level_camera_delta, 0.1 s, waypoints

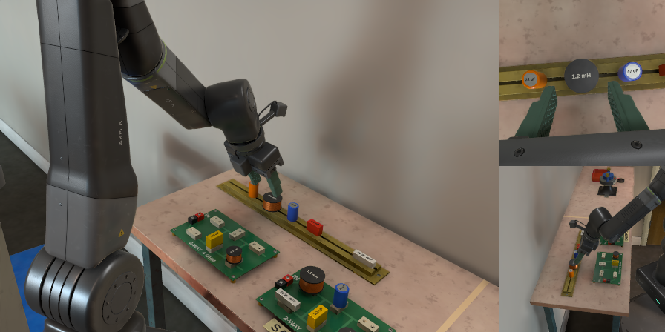R 52 482 816, 32 90 30, 68 0 -73, 52. Camera 563, 2 47 88, 100 -4 0

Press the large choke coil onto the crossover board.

R505520505
